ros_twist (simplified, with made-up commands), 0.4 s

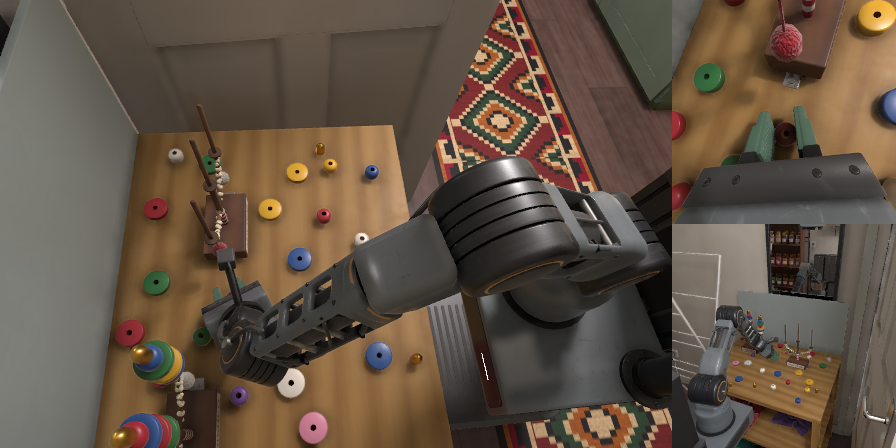R 595 -27 26, 30 -64 -71, -91 -42 0, 26. Base. Camera 478 187 716, -9 -43 -90, -99 9 6

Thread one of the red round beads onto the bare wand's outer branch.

twist: {linear: {x: -0.013, y: -0.006, z: 0.158}, angular: {x: 0.00, y: 0.00, z: 0.11}}
gripper: {position: 0.000}
cmd_vel: {linear: {x: 0.000, y: 0.000}, angular: {z: 0.000}}
